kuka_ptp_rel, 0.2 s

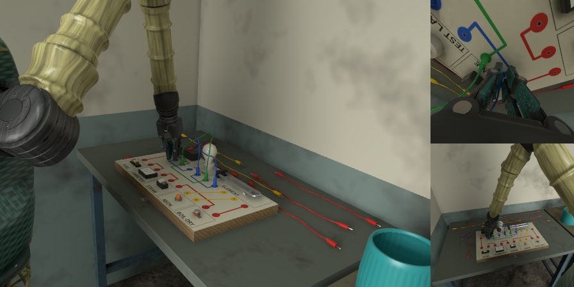R joints 139 2 4 117 -35 -6 32, 727 -194 68, 31 2 -95, -7 100 0, 11. Torso joints 579. Base. Camera -461 -766 566, 89 31 -33, 34 -94 5

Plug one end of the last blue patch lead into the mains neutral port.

PTP_REL {A1 -0.67, A2 0.17, A3 0.09, A4 -0.51, A5 -0.03, A6 -0.42, A7 -0.19}
GRIP(0.0)
